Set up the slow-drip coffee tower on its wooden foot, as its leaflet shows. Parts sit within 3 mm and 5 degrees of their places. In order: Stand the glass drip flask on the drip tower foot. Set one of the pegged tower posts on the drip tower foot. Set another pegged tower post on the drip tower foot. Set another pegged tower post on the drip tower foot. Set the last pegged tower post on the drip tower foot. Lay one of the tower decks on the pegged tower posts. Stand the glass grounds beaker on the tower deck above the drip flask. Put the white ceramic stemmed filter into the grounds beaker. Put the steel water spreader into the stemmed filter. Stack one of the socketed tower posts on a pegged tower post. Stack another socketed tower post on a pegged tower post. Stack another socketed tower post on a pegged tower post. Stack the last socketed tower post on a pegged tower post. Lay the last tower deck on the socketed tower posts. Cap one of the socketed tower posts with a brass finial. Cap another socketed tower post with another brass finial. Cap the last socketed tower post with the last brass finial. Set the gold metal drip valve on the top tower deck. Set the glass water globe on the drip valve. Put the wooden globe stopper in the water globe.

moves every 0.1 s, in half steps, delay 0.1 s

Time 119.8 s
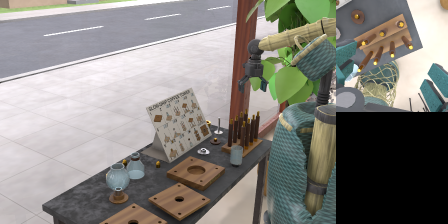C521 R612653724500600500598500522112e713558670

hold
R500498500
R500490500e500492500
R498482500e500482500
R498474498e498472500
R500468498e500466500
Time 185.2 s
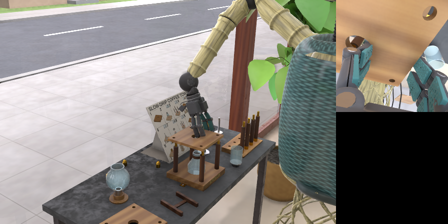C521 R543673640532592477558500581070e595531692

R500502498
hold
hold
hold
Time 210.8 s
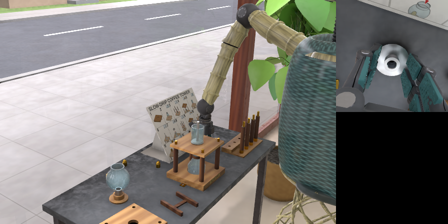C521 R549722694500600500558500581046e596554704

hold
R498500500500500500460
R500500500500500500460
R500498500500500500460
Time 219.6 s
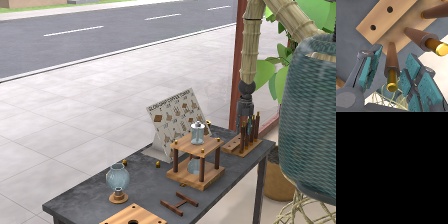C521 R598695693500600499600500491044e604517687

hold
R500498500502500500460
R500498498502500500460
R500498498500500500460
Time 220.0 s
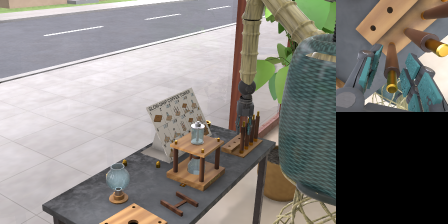C521 R598695693500600500600500491037e602518686

R500500500500500500473
hold
hold
R500494498
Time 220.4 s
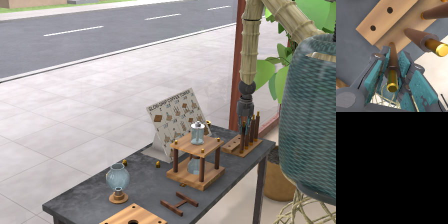C521 R598695693500600500600500491018e601518685

R500472498
R496448498
R476428493e607446512
R453422487500496500500e611450512
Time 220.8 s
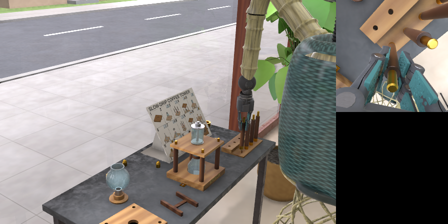C521 R597687693500600500600500491018e609512685

R431428482500490500500e580464503
R417440475498488500500
R413448471498486500500
R414450469500486502500
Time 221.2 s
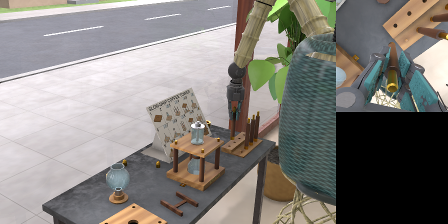C521 R582672688501600500600499498018e626504686

R414450467500486502500e500492492
R414450463500486500500e498496496
R416452461500486500500
R418452457498486502500
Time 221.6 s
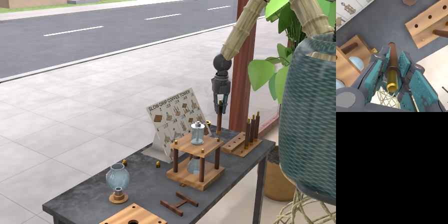C521 R563661681501600501600499509018e626502683

R419452453498486502500e485498489
R421452451500486502500e477498485
R421458447500484500500e469498482
R419462443500484500500e463502482
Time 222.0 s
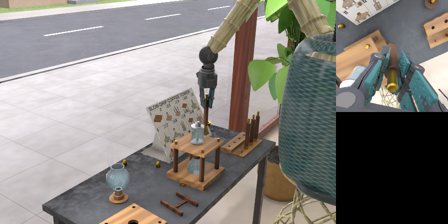C521 R545651670500600500598500520018e621500680

R421470439500484502500e457504480
R424476436498484502500e451506475
R424482432498484500500e445510473
R426488428500486500500e442512471
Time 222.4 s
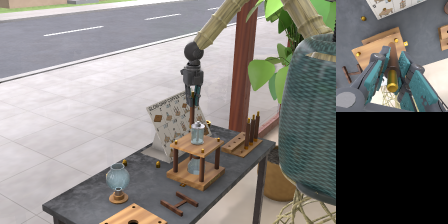C521 R527644657500600500595500532018e611501674

R430492428500486502500e442512469
R438496432500488502500e446512469
R453502443
R466508460
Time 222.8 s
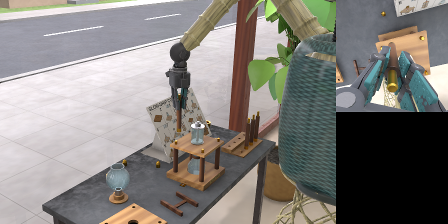C521 R513643641500600501591499541018e598503667

R483516479
R494518494
R500510500
hold
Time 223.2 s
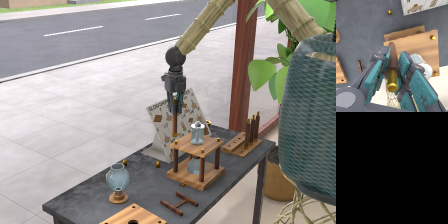C521 R509646637500600500591500541018e592505663

R502498500500498500500
hold
R500500500
hold
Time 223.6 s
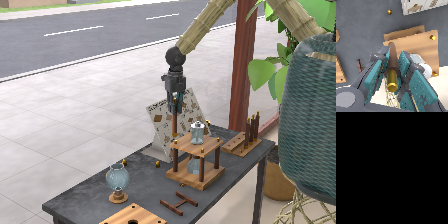C521 R510646637500600500591500542018e592505663

hold
R505504486
R509510476
R507512482
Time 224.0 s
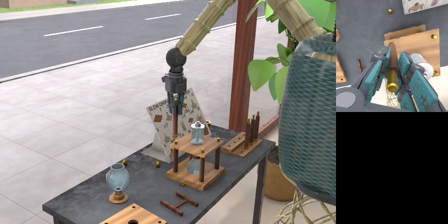C521 R510647635500600500591500542018e591505663

R503512490e494506502
R502514496
R502516500
R500516500
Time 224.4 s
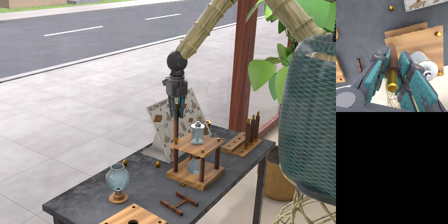C521 R511651634500600500591500542018e590506662

R500518498
R500516500
R500514500
hold
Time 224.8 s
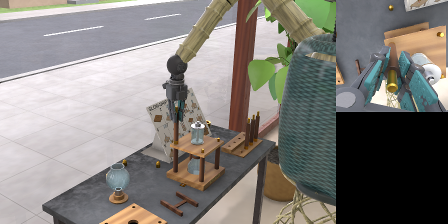C521 R511654634500600500591500542018e587508661

hold
hold
R500504500500500500521
hold
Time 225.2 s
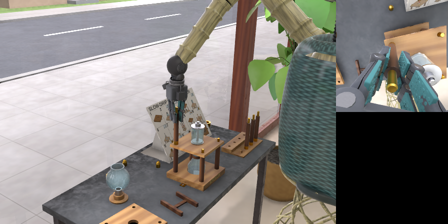C521 R511655634500600500591500542018e587508661

hold
hold
R500484498
R500458498
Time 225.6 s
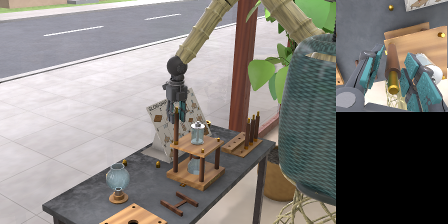C521 R511655634500600500591500542040e586508661

R500434500e541474510
R502416500e551470515
R508422506
R515446511
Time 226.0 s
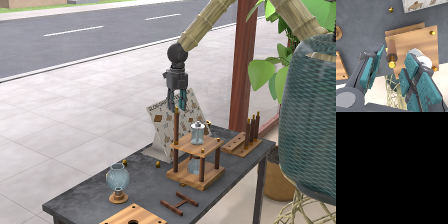C521 R511639634500600500591500542040e595503662

R527472520500502500503
R540490530500506500500
R546500535500508498500e539492522
R546506533500508498500
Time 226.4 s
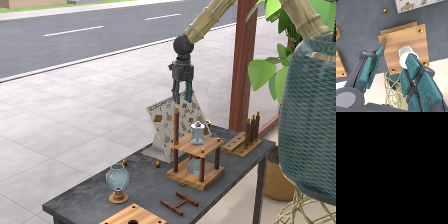C521 R518634639500600500592500539043e604497664

R550516537500508500500
R561526548500512500500
R575532554500514500500e545496527
R579532559500514500500e546498529
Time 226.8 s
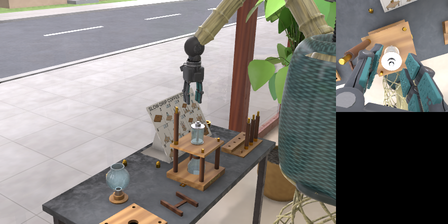C521 R531639649500600500595500531043e613496669

R581534559500514498500e543498524
R579534557500514498500e541498520
R579534557502514498500e539498518
R579534559502512500500
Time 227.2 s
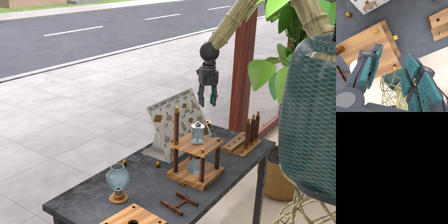C521 R549646662500600500598500521043e623496675

R579536559500514500500
R579536559500514498500e537504518
R579534559502514498500e535506518
R579534557502514498500e535506520
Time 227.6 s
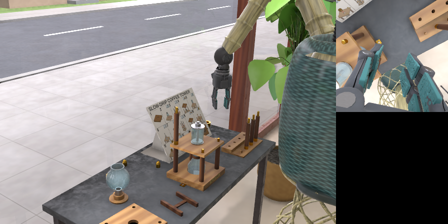C521 R566654675500600499599500511043e632497680

R579532557502514500500
R579534559502514500500
R579534559500512498500e531512522
R577534558500514498500e535516526
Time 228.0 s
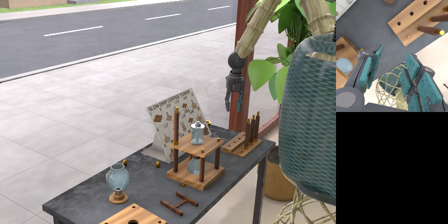C521 R584662689499600500600501500043e640498685

R577536558502514498500e533516524
R577536556502510498500
R563534548502506498500
R548532537
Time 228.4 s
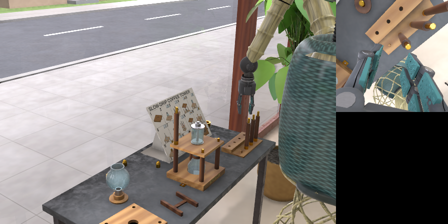C521 R601670701500600499600500491043e650503691

R529528522
R514522509
R504516502e488510507
R498506500500500500500e498506506
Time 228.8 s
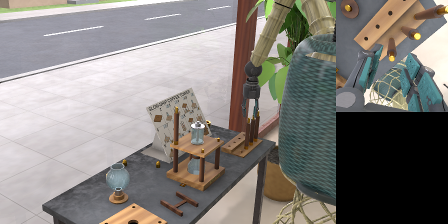C521 R607676706500600500600500490043e649506694

Re498500502
hold
hold
R500520498
